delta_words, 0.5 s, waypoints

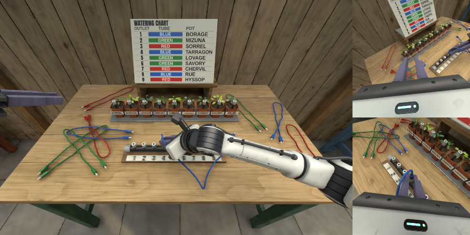R -46 483 343, -50 71 50, 71 1 71, 13. L -380 284 365, 45 56 69, 84 0 -55, 24. Base. Head 0 45. Camera 574, 0 71 70, 100 0 0

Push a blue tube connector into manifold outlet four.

R right 1 down 22 tipaway 0 close 13 L right 0 close 1 B500500500
